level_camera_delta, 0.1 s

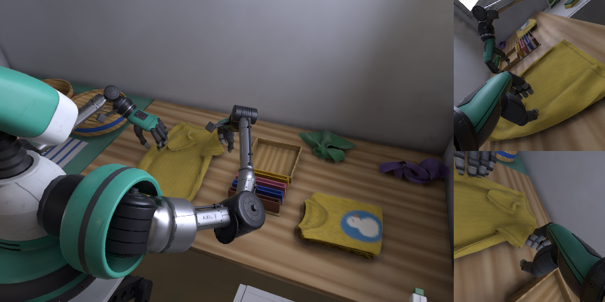R -28 779 949, -1 100 3, -40 -4 92, 34, tips 15 22 124, 21 71 126, 4 71 125, -12 72 122, -27 74 109. L -284 773 946, 13 99 -4, -93 14 33, 34, tips 15 -22 124, 21 -71 126, 4 -71 125, -13 -72 122, -27 -74 109. Base. Camera 1680, -2 65 76, 100 3 0

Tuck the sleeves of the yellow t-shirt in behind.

R500500500500500500501t500500500m500499499r500501500l500500500 L503515510500501500501t500501500i500500500m500500500r500500499l500500500 B500500500
